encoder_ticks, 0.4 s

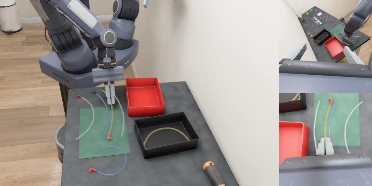R joints 31 13 37 137 95 -47 112, 371 -284 41, 37 -32 -87, -65 -76 0, 3. L joints -30 -11 -4 117 33 38 90, 366 14 329, 40 -79 -47, -89 -21 -41, 110. Torso joints 478. Camera 855 -821 651, -44 65 -62, 81 58 4
2403,2198,2475,3611,3129,1518,3319,3,1705,1927,1999,3377,2428,2480,3071,110,478

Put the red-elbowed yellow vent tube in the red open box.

2412,1942,2478,3539,3531,1524,2910,0,1705,1927,1999,3377,2428,2479,3072,110,478
